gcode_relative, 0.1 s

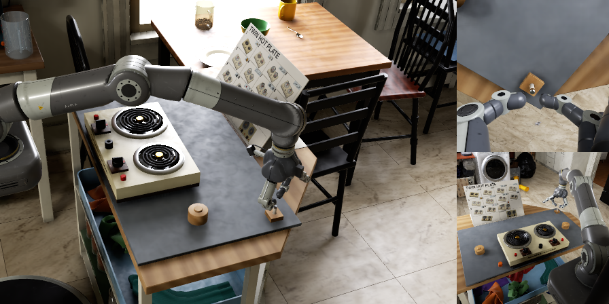R 738 -345 933, 4 2 -100, 87 49 5, 20, tips 0 -23 158, 30 124 157, 0 20 160, -30 122 159. Base. Camera -41 -1405 2050, 40 70 -59, 89 -45 8

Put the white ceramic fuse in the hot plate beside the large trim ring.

G91 G1 X0.7 Y-0.2 Z-5.6 A0.0 B0.0 C0.0 S19.5
